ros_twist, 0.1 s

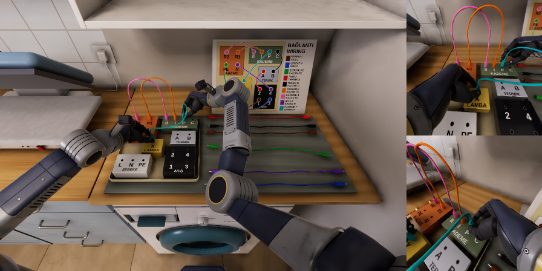R 649 71 979, -16 58 -80, 94 34 6, 0, tips 16 37 123, 16 58 125, 7 45 63, -10 43 56, -22 42 51. L 527 186 977, 25 -55 -80, -94 -34 -5, 0, tips 17 -37 125, 16 -59 127, 7 -45 63, -10 -43 56, -22 -42 51. Base. Head 0 48. Camera 111 1 1455, 67 0 -75, 0 -100 0

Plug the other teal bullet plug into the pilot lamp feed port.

right_twist: {linear: {x: 0.000, y: 0.000, z: 0.000}, angular: {x: 0.00, y: 0.00, z: 0.00}}
right_gripper: {position: 0.000}
right_thumb: {thumb_x: -0.004, thumb_y: 0.016, thumb_z: -0.005}
right_index: {index_x: 0.004, index_y: -0.022, index_z: -0.011}
right_middle: {middle_x: 0.000, middle_y: 0.000, middle_z: 0.000}
right_ring: {ring_x: 0.000, ring_y: 0.000, ring_z: 0.000}
right_little: {little_x: 0.000, little_y: 0.000, little_z: 0.000}
left_twist: {linear: {x: 0.000, y: 0.000, z: 0.000}, angular: {x: 0.00, y: 0.00, z: 0.00}}
left_gripper: {position: 0.000}
left_thumb: {thumb_x: -0.004, thumb_y: -0.019, thumb_z: -0.012}
left_index: {index_x: 0.004, index_y: 0.020, index_z: -0.018}
left_middle: {middle_x: 0.000, middle_y: 0.000, middle_z: 0.000}
left_ring: {ring_x: 0.000, ring_y: 0.000, ring_z: 0.000}
left_little: {little_x: 0.000, little_y: 0.000, little_z: 0.000}
cmd_vel: {linear: {x: 0.000, y: 0.000}, angular: {z: 0.00}}
head: {pan: 0.00, tilt: 0.00}
